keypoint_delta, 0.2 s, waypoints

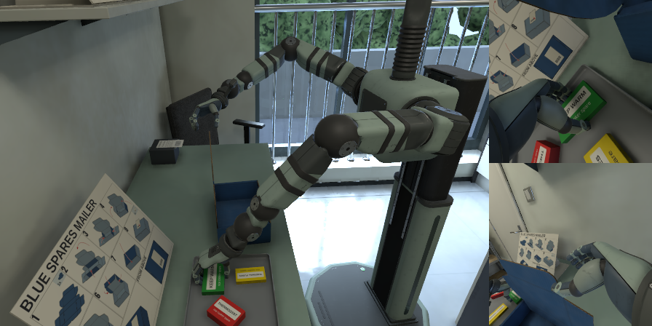R -135 391 978, 10 50 -86, -98 -9 -17, 50, tips 13 8 105, 17 71 106, 3 71 105, -10 71 102. L -99 677 607, 0 100 0, 100 0 1, 53, tips 13 -6 105, 18 -71 106, 3 -71 105, -11 -71 102. Base. Camera 693, -1 48 88, 100 2 0

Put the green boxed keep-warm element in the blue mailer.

R500500500504501501495500499t500500500i500500500m500500500r500500500 L500491500485500500515500500t500485499i500509500m500505499r500502500 B500500500
